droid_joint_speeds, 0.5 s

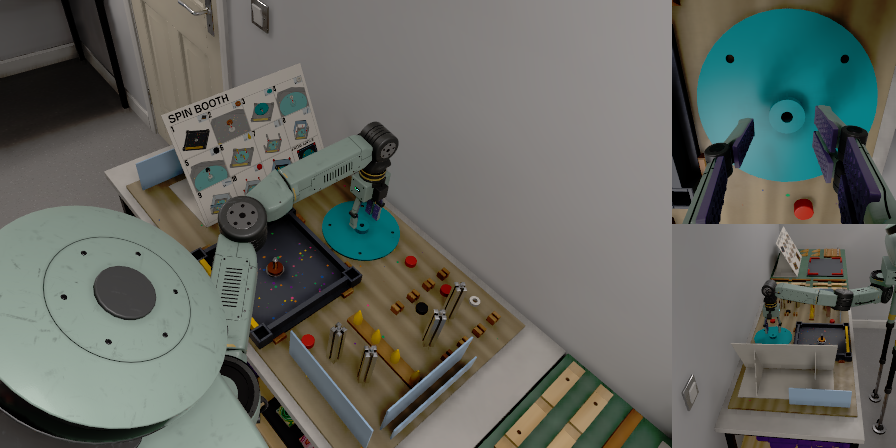R joints -56 105 90 61 76 98 -96, 804 271 70, -1 0 -100, 100 2 -1, 57. Torso joints 610. Base. Camera 108 -318 1023, 48 47 -74, 77 -63 9

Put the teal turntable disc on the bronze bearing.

[0.01, 0.00, 0.00, -0.02, 0.00, 0.00, 0.01, 0.53, 0.000, 0.000, 0.000, 0.000]
